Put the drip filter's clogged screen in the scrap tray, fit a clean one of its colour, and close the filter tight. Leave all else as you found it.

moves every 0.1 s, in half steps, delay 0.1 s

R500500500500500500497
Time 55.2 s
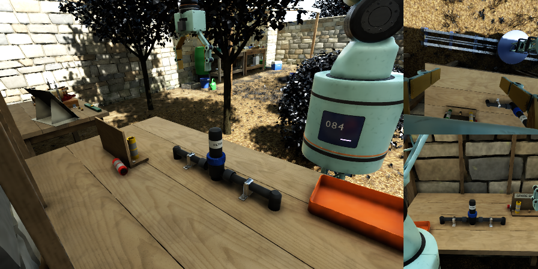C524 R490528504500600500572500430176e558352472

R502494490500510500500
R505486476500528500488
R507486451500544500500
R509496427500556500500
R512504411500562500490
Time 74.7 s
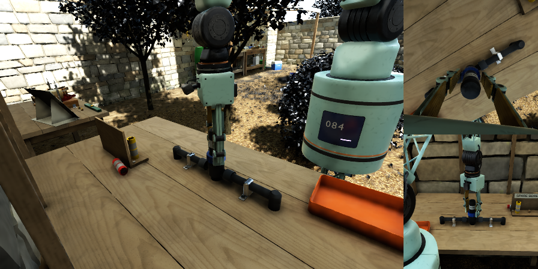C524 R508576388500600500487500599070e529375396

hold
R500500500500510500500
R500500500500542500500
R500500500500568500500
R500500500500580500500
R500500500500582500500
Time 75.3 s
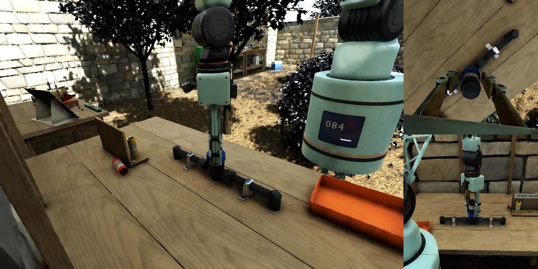C524 R508576388500600500523500597070e529375396

R500500500500580500500
R500500500500580500500
R500500500500580500500
R500502500500580500500
R500502500500580500500
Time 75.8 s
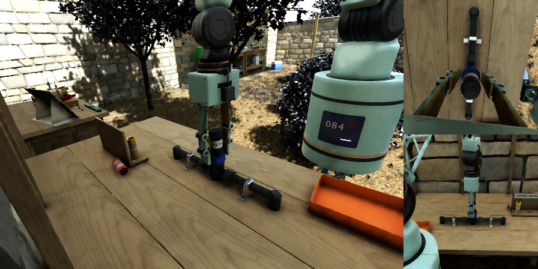C524 R508576388500600500585500553070e528375396

R500500500500580500500
R500498500500580500500
R500500500500580500500
R500502500500580500500
R500500500500580500500
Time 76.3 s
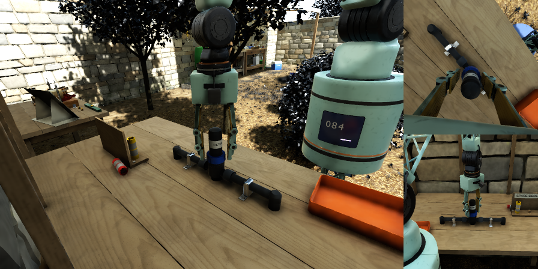C524 R508576388500600500598500478070e528375396

R500500500500580500500
R500500500500580500500
R500500500498580499500
R500500500498580499500
R500500500500580500500
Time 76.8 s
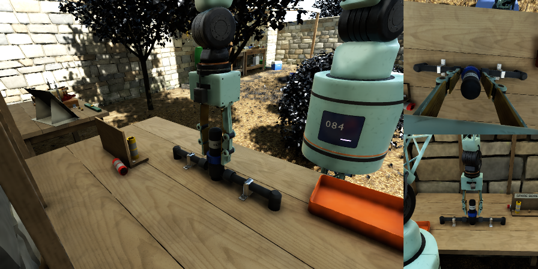C524 R508576388500600500554500416070e528375396

R500500500500580500500
R500500500500582500500
R500500500500580500500
R501502498500580500500
R500500500500580500500
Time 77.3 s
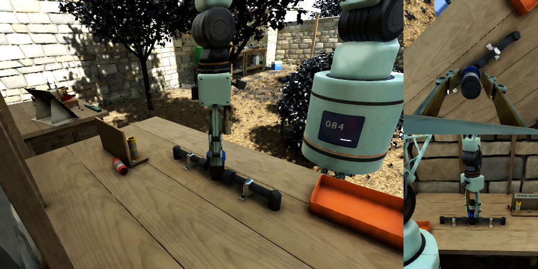C524 R508576388500600500481500402070e528375395

R500500500500580500500
R500500500500580500500
R500500500500580500500
R500500500500580500500
R500500500500580500500
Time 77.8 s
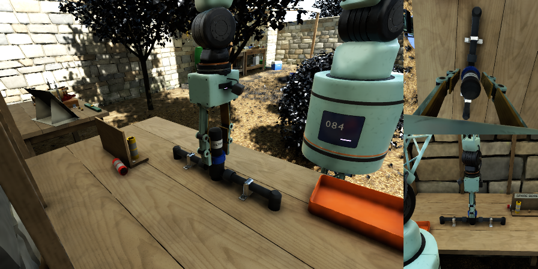C524 R508576388500600500417500443070e528375395

R500502500500580500500
R500502500500580500500
R500500500500580500500
R500500500500580500500
R500500500500580500500
